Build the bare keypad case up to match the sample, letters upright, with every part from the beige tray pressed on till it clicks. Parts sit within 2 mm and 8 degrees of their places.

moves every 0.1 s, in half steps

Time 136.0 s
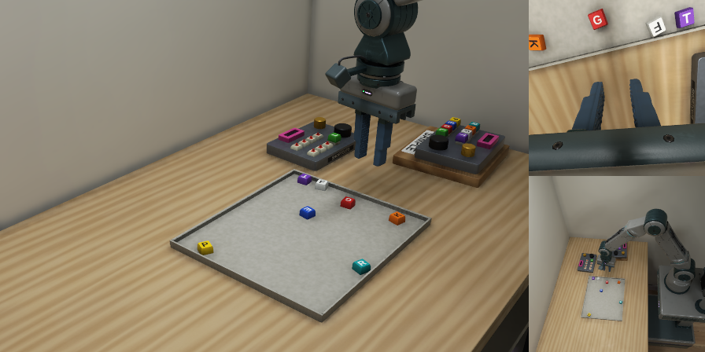C527 R540609476500600501432499573027e582487435

R530498404497510499500
R528500408497508499500
R524504420499508498500
R521510434500506500500
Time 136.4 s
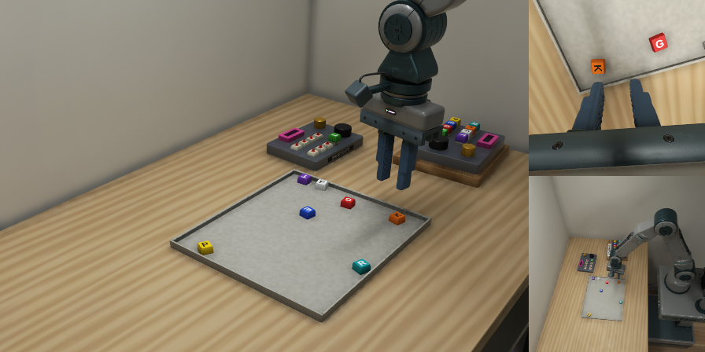C527 R545609458500600500436500577027e586481425

R514518455500504500500
R508520476
R503514491499502498500
R501506497
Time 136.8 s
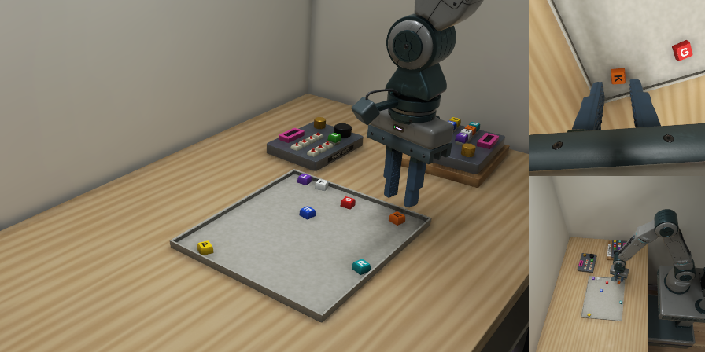C527 R547612453500600500438500578027e585480424

hold
hold
R496516501
R496532501
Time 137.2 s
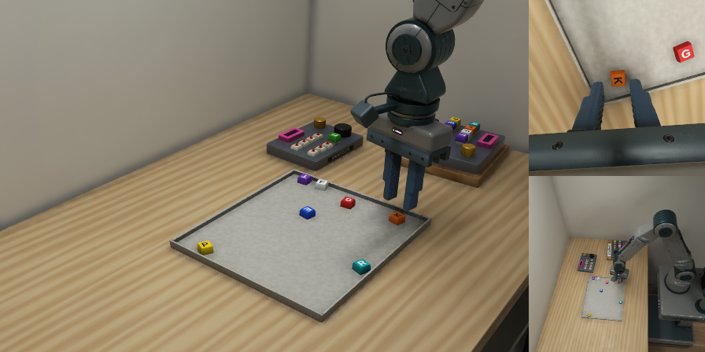C527 R547615453500600500438500578027e584481424

R496538501
R497532499500502500500
R500524500
R500514500
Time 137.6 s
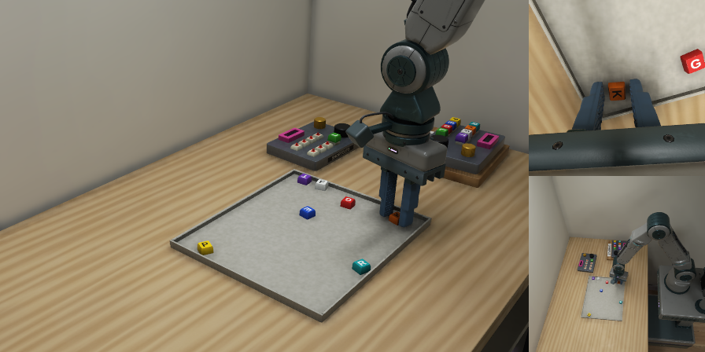C527 R546621453501600500438500579027e579485428

R500506500
hold
hold
R500500500500500500494
hold
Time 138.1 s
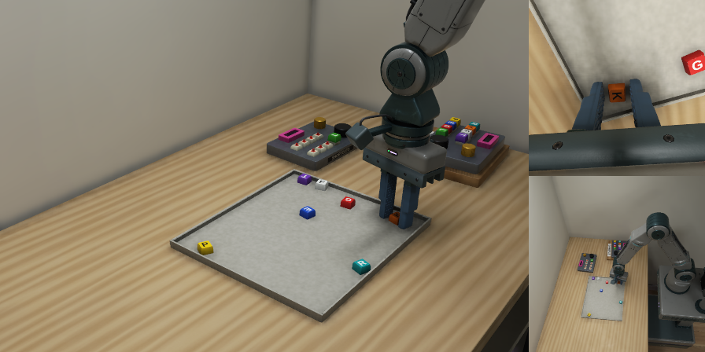C527 R546621453500600500438500579025e579485428

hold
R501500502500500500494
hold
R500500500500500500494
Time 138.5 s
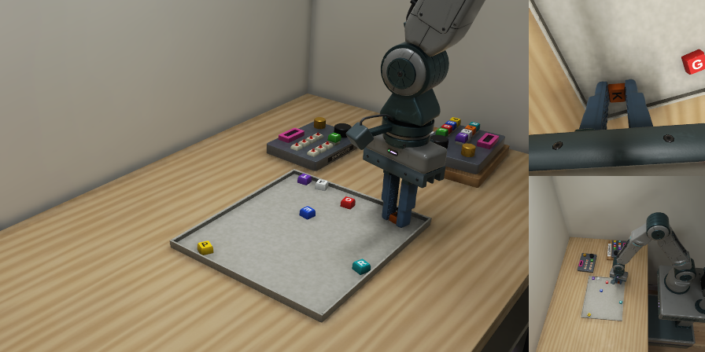C527 R546621453500600500438500579017e579485428

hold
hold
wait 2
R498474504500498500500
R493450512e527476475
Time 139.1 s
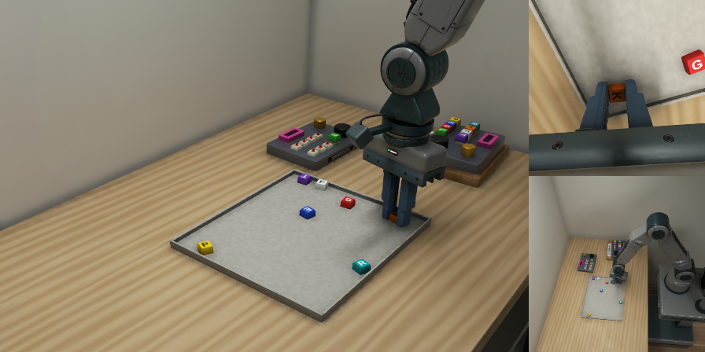C527 R546620453501600500438500579017e580484428

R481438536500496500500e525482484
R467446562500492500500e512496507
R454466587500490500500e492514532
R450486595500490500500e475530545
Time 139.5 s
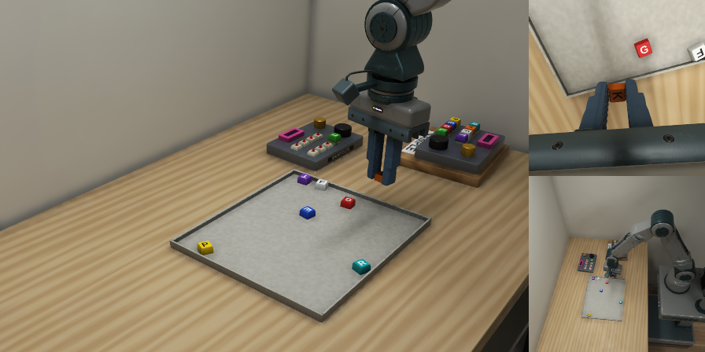C527 R540609465500600500434500575017e582483428

R446500597500490500500
R446502597501492502500
R448500599501492502500
R448500599501490502500
